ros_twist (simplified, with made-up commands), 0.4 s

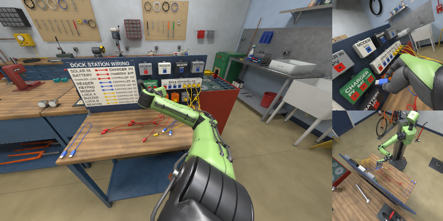R 475 -598 242, 71 -52 -47, -55 -83 8, 3, tips 14 33 124, 19 58 126, 6 45 63, -10 43 55. Base. Head -60 36. Camera 94 -76 556, 41 -70 -58, -86 -50 0

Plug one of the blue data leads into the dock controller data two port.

twist: {linear: {x: 0.024, y: -0.002, z: 0.114}, angular: {x: 0.00, y: 0.00, z: 0.08}}
gripper: {position: 0.000}
thumb: {thumb_x: 0.000, thumb_y: 0.000, thumb_z: 0.000}
index: {index_x: 0.000, index_y: 0.000, index_z: 0.000}
middle: {middle_x: 0.000, middle_y: 0.000, middle_z: 0.000}
ring: {ring_x: 0.000, ring_y: 0.000, ring_z: 0.000}
cmd_vel: {linear: {x: 0.000, y: 0.000}, angular: {z: 0.000}}
head: {pan: 0.00, tilt: 0.00}
